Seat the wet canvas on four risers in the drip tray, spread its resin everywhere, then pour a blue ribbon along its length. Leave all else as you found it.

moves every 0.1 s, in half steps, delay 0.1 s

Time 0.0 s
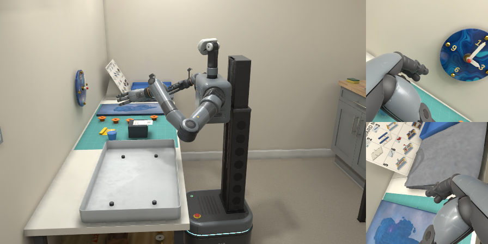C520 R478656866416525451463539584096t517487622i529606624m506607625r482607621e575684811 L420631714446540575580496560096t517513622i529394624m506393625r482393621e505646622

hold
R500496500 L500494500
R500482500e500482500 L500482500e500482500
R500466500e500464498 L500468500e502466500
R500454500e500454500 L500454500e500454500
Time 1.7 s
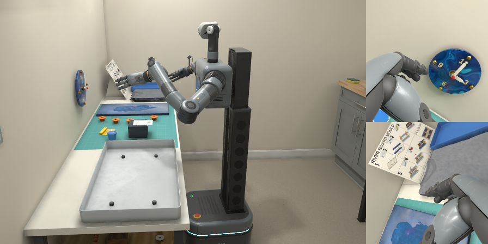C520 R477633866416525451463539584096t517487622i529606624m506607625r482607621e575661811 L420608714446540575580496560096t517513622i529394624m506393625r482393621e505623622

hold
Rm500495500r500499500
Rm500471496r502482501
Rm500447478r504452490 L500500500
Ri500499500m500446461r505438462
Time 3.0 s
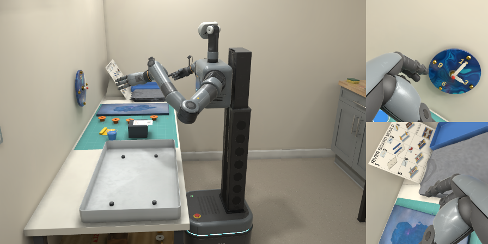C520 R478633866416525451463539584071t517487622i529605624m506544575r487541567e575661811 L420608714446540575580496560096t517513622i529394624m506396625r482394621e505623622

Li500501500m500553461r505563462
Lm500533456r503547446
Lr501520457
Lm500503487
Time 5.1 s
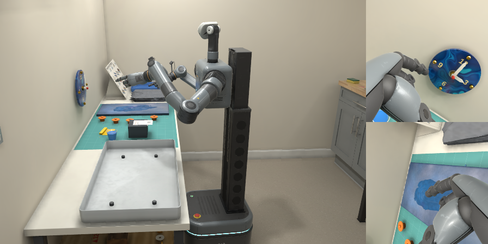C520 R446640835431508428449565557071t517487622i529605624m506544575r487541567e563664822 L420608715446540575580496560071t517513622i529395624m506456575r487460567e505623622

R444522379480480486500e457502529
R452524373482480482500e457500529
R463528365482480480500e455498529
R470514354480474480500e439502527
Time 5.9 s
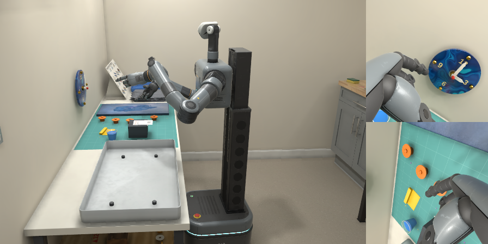C520 R430642775464495407454588513071t517487622i529605624m506544575r487541567e536666832 L420608715446540574580496560071t517513622i529395624m506456575r487460567e505623622

R524462352496460480500e381482501
R535462357500462482500e382478491
R543464360502464486500e383472481
R554470367509466487500e387464476
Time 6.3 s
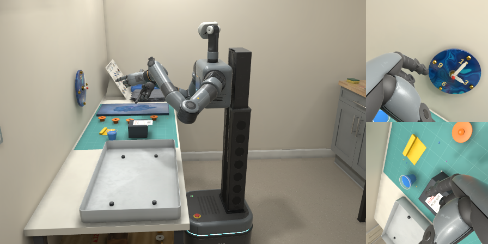C520 R436634743491494401467594497071t517487622i529605624m506544575r487541567e510663832 L420608715446540574580496560071t517513622i529395624m506456575r487460567e505623622

R563480378515468488500e390456472
R569488392521470490500e396446469
R570500408527474491500e402438467
R568512424532478495500e408430466
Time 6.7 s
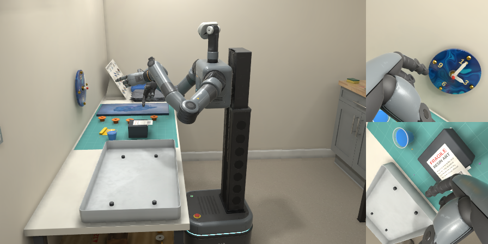C520 R450630716514504401476597501071t517487622i529605624m506544575r487541567e487654825 L420608714446540575580496560071t517513622i529395624m506456575r487460567e505623622

R564522439536482496500e416424465
R557530455540486500500e424416464
R547538471543492503500e432412465
R535544486543498507500e442408464
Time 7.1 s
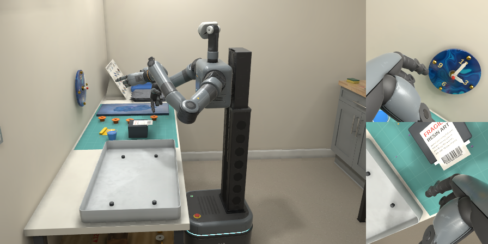C520 R465636702527529408478595523071t517487622i529605624m506544575r487541567e469638818 L420608714446540575580496560071t517513622i529395624m506456575r487460567e505623622

R522546500543502511500e452408463
R513542505540506514500e460404462
R513528494530504519500e467406453
R516518484523498524500e474410445
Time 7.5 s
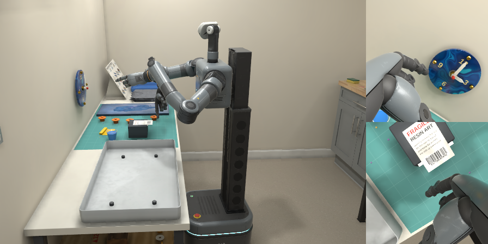C520 R470647702523558422471581552071t517487622i529605624m506544575r487541567e458618810 L420608714446540575580496560071t517513622i529395624m506456575r487460567e505623622

R514516482521496526500e480412442
R507518489519498528500e489412441
R498518498517500528500e498414446
R490514505515502529500e505420451
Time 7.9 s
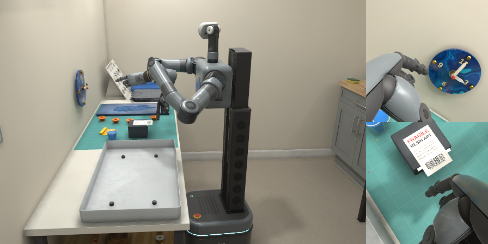C520 R472652699510573432457564563071t517487622i529605624m506544575r487541567e454598798 L420608714446540575580496560071t517513622i529395624m506456575r487460567e505623622

R483512508515504529500e509424453
R477510513515504529500e515426454
R471506513513504527500e520428460
R466502516511504527500e522434463
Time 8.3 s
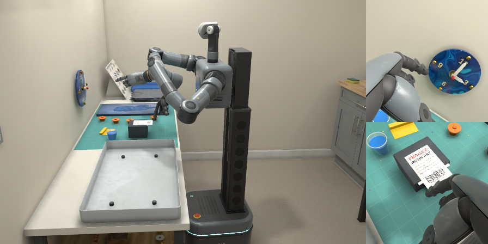C520 R468655701492580441446546570071t517487622i529605624m506544575r487541567e456581788 L420608714446540575580496560071t517513622i529395624m506456575r487460567e505623622

R464496518511506527500e524440465
R464492520509506525500e529444467
R462490518507506525500e529450471
R464488518507506523500e527456473
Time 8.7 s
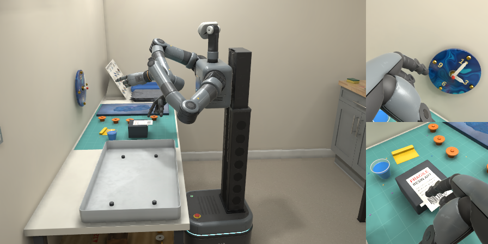C520 R460655705474581447441530575071t517487622i529605624m506544575r487541567e461568780 L420608714446540575580496560071t517513622i529395624m506456575r487460567e505623622

R466486518506504521500e526460477
R468484516504504520500e524464481 L500500500
R471484513504504516500e522472483
R475484513504504514500e521476486
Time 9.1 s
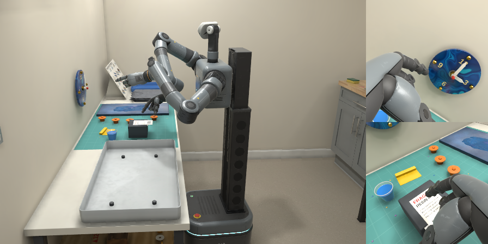C520 R451652709459577451440517578071t517487622i529605624m506544575r487541567e467559776 L420608714446540575580496560071t517513622i529395624m506456575r487460567e505623622

R479488510503504512500e517480488
R485490508501502510500e513486491
R489492505501502508500e509490493
R494494505e506494495
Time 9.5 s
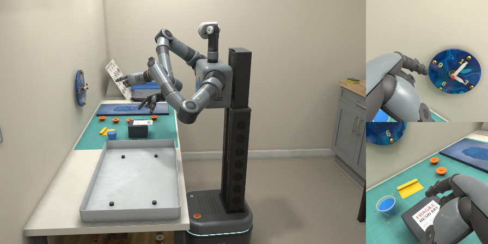C520 R446649711451574454441510580071t517487622i529605624m506544575r487541567e471554773 L420608714446540575580496560071t517513622i529395624m506456575r487460567e505623622

hold
hold
hold
L497504494t500496501i499509501
R500500500 L494512485498500498500t500490502i499515502
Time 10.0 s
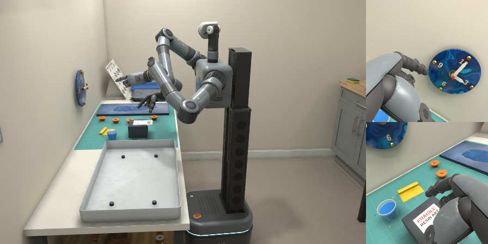C520 R445649712449573454441509580071t517487622i529605624m506544575r487541567e472554773 L420608714446540575580496560071t517513622i529395624m506456575r487460567e505623622

L489522471496498496500t500489501i499516501
L483532458493498495500t500488500i500506500
L476544442493498493500t500490500i500504500
L470554431491498491500t500494500
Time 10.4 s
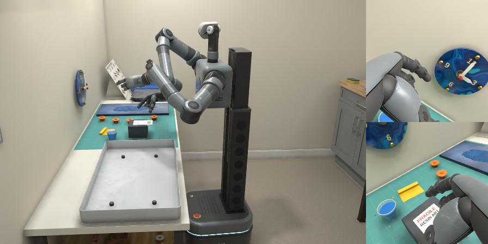C520 R445649712449573454441509580071t517487622i529605624m506544575r487541567e472554773 L419612710447542573579496561053t517503624i527411625m506456575r487460567e510623619

L470556427491498489500t500496500i500504500
L470558427489498489500t500493501i499509500m500500498r500500498
L470558425489498489500t500497500i500501500m500500499r500500499
L468558425489498489500t500501500i500498500m500500501r500499500
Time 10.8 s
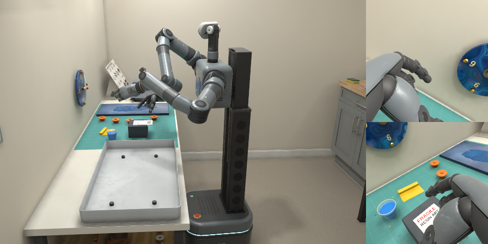C520 R445649711449573454441509580071t517487622i529605624m506544575r487541567e471554773 L412625693450552569578494562042t517494624i527415625m506456575r487460567e518620615

L468560425491496489500m500500501r500500501
L468560425491496491500
L470558427489498491500
R500500500 L470558427489498489500
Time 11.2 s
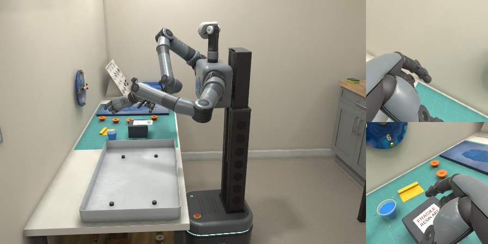C520 R445649711449573454441509580071t517487622i529605624m506544575r487541567e471554773 L405639676453561564576492564043t517494624i527414625m506456575r487460567e521619614

L468556427489496489500
L470556429491496491500e491516507
L475550440491498493500
L481540452493498495500
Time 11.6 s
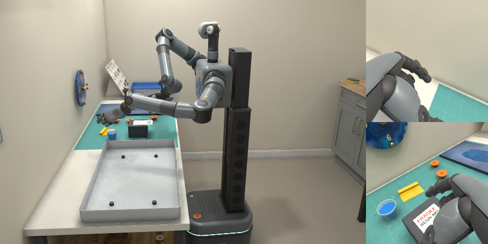C520 R445649711449573454441509580071t517487622i529605624m506544575r487541567e471554773 L399652660457569558575491566043t517495624i527413625m506456575r487460567e520621615

L486524467496498496500
L492514481496498496500
L495506492
hold
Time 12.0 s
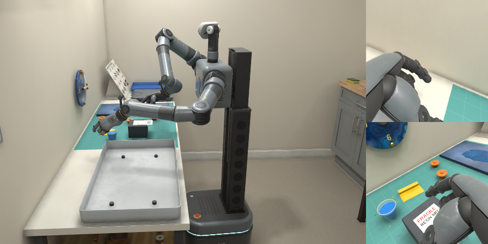C520 R445649711449573454441509580071t517487622i529605624m506544575r487541567e471554773 L396658652459573555574491567043t517495624i527413625m506456575r487460567e519623616

hold
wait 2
B500500499
B498500493
B495500481
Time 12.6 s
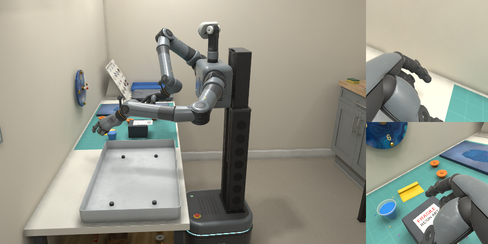C520 R445649711449573454441509580071t517487622i529605624m506544575r487541567e472554773 L396658652459573554574491567043t517495624i527413625m506456575r487460567e519623616

B491500466
B487501453
R501498506 L501498506 B484501442
L501498506500502500500 B481501435
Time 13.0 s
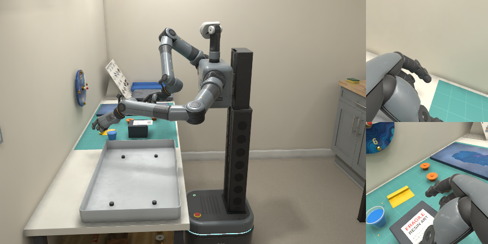C520 R446649719446573458446509584071t517487622i529605624m506544575r487541567e478554780 L393659662463573557578491562043t517495624i527413625m506456575r487460567e512623620

B480501429
R502500500 B479501425
B479502424
B479502426
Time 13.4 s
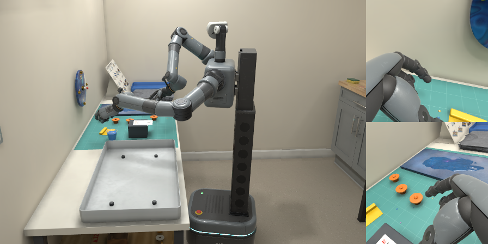C520 R454649745438573471467509594071t517487622i529605624m506544575r487541567e497554796 L389658702477573564590491542043t517495624i527413625m506456575r487460567e496623632

B480501430
B482501438
B485501447
B488501457
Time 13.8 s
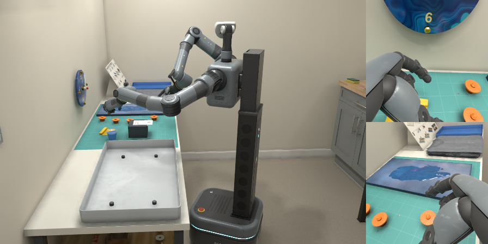C520 R466649767433573485487509599071t517487622i529605624m506544575r487541567e519554807 L394658739491573567597491522043t517495624i527413625m506456575r487460567e483623647

R498500498 L498500498 B491501470
L498500496 B495500484
R498500496 L497500494500498500500
hold
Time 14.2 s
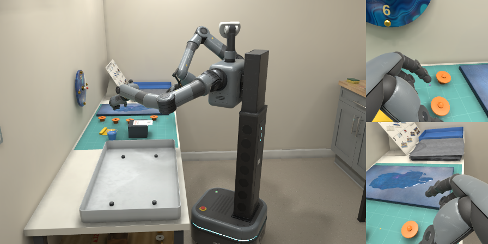C520 R473649775432573491497509600071t517487622i529605624m506544575r487541567e530554810 L398658754498573568599491512043t517495624i527413625m506456575r487460567e478623655

hold
hold
hold
hold
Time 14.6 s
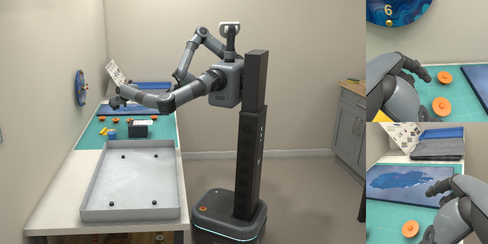C520 R473649775432573492497509600071t517487622i529605624m506544575r487541567e529554810 L398658754498573568599491513043t517495624i527413625m506456575r487460567e479623654

hold
R500500500
hold
hold
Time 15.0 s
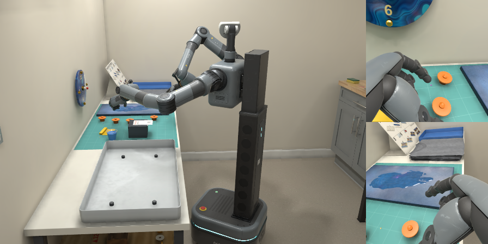C520 R473649775432573492497509600071t517487622i529605624m506544575r487541567e529554810 L398658754497573568599491513043t517495624i527413625m506456575r487460567e479623654

R489518509t500505501i499490501 L493514509t500498500i500501500
R474542517t500510502i499485502 L482530518t500493500i499507500m500500499r500500499
R457566527500498500500t500510501i499485501 L471550529500498500500t500498500i500502500m500501500r500499500
R448578536t500512500i499489500 L464564538t500492500i499508500m500500498r500500498
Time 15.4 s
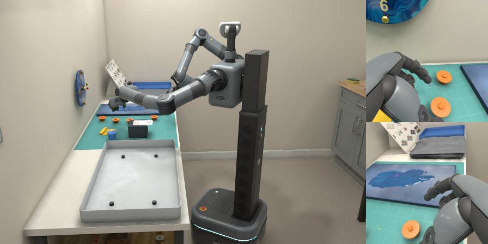C520 R470653776432573492497509600062t517492623i528596625m506544575r487541567e527557810 L396661756498573568599491513041t517493624i527415625m506456575r487460567e477625657

R448582536500498500500t500512500i500496500 L466568540500498500500t500502500i500497500m500500501r500500501
R451582532500498500500t500502500i500499500 L476564535
R460574519t500510501i499489500m500500498r500500499 L489556525m500500501r500500501
R471566507t500503500i500498500m500500499r500499500 L496550519
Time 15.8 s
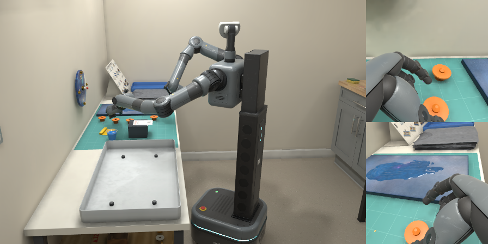C520 R458672784433573491496509600045t517504624i527587625m506544575r487541567e520569810 L389677764497573568599491514039t517491624i527416625m506456575r487460567e474632668

R480554500t500509500i500494500r500500499 L499542512
R488542499t500499500i501504500m500500501r500500501e488540497 L501534510
R492530499e493536509 L501524506
R496522498t500497500e495530511 L500514504
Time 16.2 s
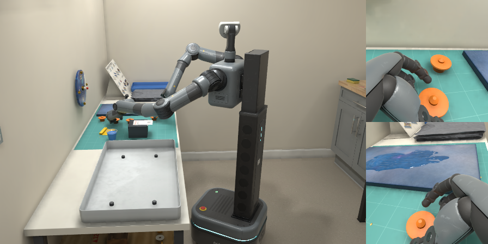C520 R453683784433573491496509600037t517510624i527582625m506544574r487540566e516580809 L389685767497573568599491514040t517492624i527415625m506456575r487460567e474636673

Ri500502500e499514508 L500506500
hold
hold
L500498500
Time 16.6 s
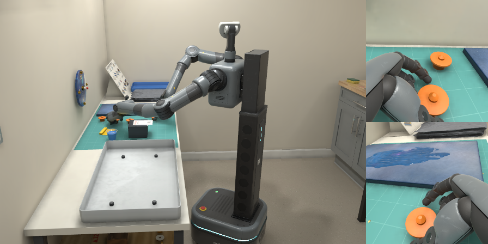C520 R453685784432573491496509600040t517508624i527585625m506544575r487540567e516584810 L389687767497573568599491514040t517492624i527415625m506456575r487460567e474636674

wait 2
L500498502
R502498500t500501500i500498500 L500496502t500497500i500502500
Rt500503500i500496500 Lt500495500i500505500
Ri500496500 Lt500495500
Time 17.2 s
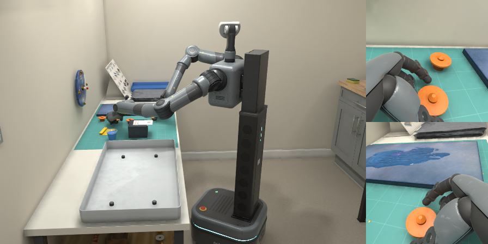C520 R453685784432573491496509600040t517508624i527585625m506544575r487540567e516584810 L388686767497573568599491514040t517492624i527415625m506456575r487460567e474636674

Ri500495500 Li500505500
Rt500502500i500495500 Lt500498500i500505500
Rt500502500i500495500 Lt500498500i500505500
Rt500503500i500495500 Lt500497500i500505500
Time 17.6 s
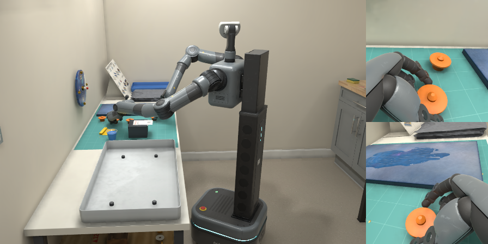C520 R453685784432573491496509600034t517510624i526579625m506544575r487540567e516584810 L388686767497573568599491514032t517487624i526421625m506456575r487460567e474636674

Rt500503500i500494500 Lt500498500i500503500r500500499
Rt500501500i500498500r500500499 Lm500500498r500500498
Rt500502499i500497499m500500498r500500498 Lt500496499i500504499m500500497r500500497
Rt500505499i500496499m500500497r500500497 Lm500500497r500500497
Rt500505500r500500497 Lt500496500m500500497
Rm500500497
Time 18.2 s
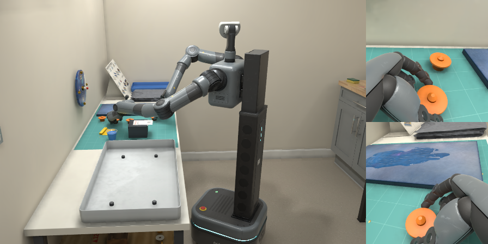C520 R453685784432573491496509600032t517511623i526575625m506544573r487540565e516584810 L388686767497573568599491514031t517487623i526423625m506456572r487460564e474636674

hold
L502498500
R500496500 L500494500
R500490500 L500490500
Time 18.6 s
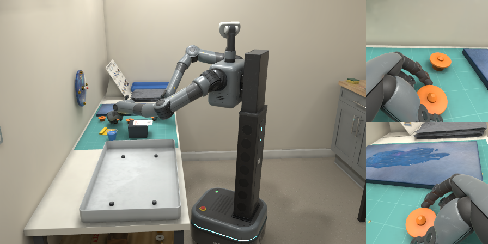C520 R453685784432573491496509600032t516512624i526575625m506544570r487540563e516584810 L389686767497573568599491514031t516487624i526423625m506456570r487460563e474636674

R500484500 L500482500
R500478500 L502476500
R500470500 L502470500
R500468500 L500470500
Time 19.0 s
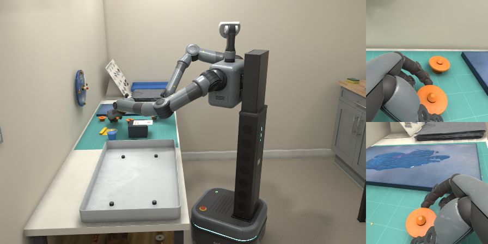C520 R453682784432573491496509600032t516512624i526575625m506544570r487540563e516582811 L389683767497573568599491514031t516487624i526423625m506456570r487460563e474635673

R502480500 L500480500
R500492500
hold
hold
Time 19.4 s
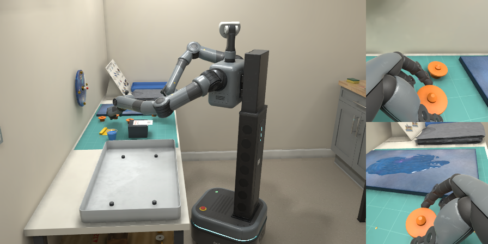C520 R453678784432573491496509600032t516512624i526575625m506544570r487540563e517578812 L389679767497573568599491514031t516487624i526423625m506456570r487460563e473633672

R503492506 L504492502
R506480513500498500500 L509484505502502500500
R509462523500496500500 L513472507500506500500
R510448535500496500500 L521462510500510500500
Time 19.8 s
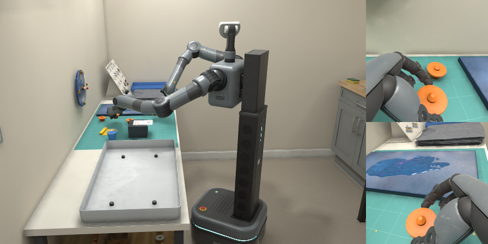C520 R453676785432573490495509599032t516512624i526575625m506544570r487540563e518576813 L389677768497573568599491514031t516487624i526423625m506456570r487460563e473633671

R513442549500496500500 L528450515500512500500
R519444560500496500500t502504500r500501499 L536444518500514500500e499488490
R524456574500494500500 L545446523500516500500
R528472586500494500500 L551458527500516498500t502496500r500499499
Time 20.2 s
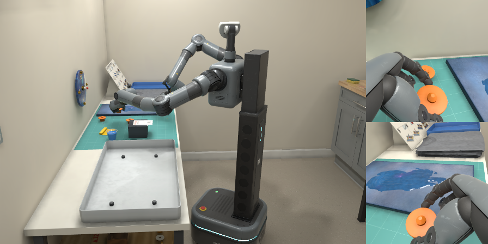C520 R456664795433573488492509599032t517512624i526575625m506544570r487541563e527566822 L395667771503573568599491505031t516487624i526423625m506456570r487460563e473630669

R532486591500496500500 L558470532500516498500
R535496595500496498500e562480554 L564482535500518500500
R537500597500494498500e566482551 L571492539500518500500
R541500596500494500500e572490554 L575496540500518498500
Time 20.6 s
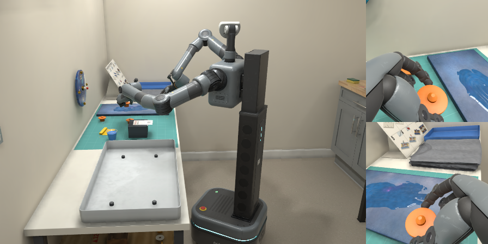C520 R463660814434573485488509599032t518511624i526575625m506544570r487541562e540559835 L408660778511573567599491493031t517487624i526423625m506456570r487459562e473628667

R544500592500496500500e588510571 L577498540500518498500
R548500589500496500500e605532581 L575500540500518500500
R550500591500496500500e619544577 L575500542500516500500
R554500589500496500500e630548564 L577498542500516498500
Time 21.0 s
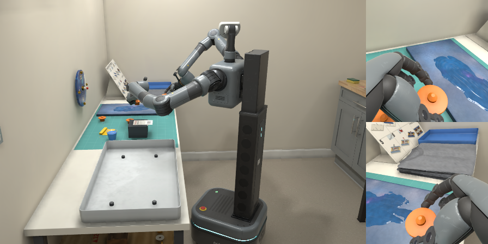C520 R472660835434573482484510598032t518511624i526575625m506544570r487541562e559561850 L424660786521573565598490480031t518487624i526423625m506456570r487459562e473630668

R558500586500494500500e634552546 L577500540498518498500
R559500582500494500500t500504500e634550528 L575500540500518500500
R563500582500496500500e628546510 L575498540500518500500
R565500581498496500500e618540495 L575500540500518498500
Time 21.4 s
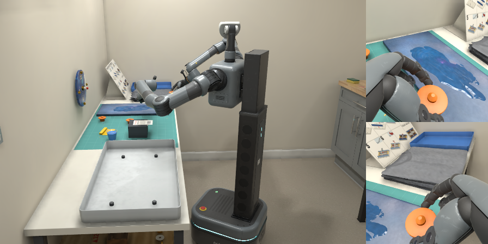C520 R483660853435573479479510597032t518511624i526575625m506544570r487541562e587572861 L441660796529573561594490468031t518487624i526423625m506456570r487459562e472632672

R567500579498494500500e607532484 L575498540500518498500
R569500577500494500500 L575500538500516500500
R571500575500494500500 L570502537500516500500t500496500
R568502569500494498500 L564502535500516498500
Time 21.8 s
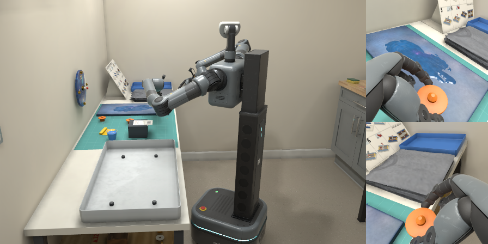C520 R496660869436573476476510597032t517511624i526575625m506544570r487541562e611579858 L456660803536573557590489457031t518487624i526423625m506456570r487459562e471634678

R559502558 L551502529500512498500
R547504545500496500500 L538504520500508500500
R532504531 L526502513500506500500
R518504518 L513502507500504500500
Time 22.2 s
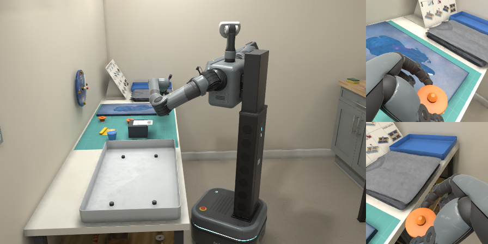C520 R510661884437573474473511596032t517511624i526575625m506544570r487541562e623582853 L470661811542573553585488448031t517487624i526423625m506456570r487459562e471635684

R507502507500498500500 L506502503
hold
hold
hold
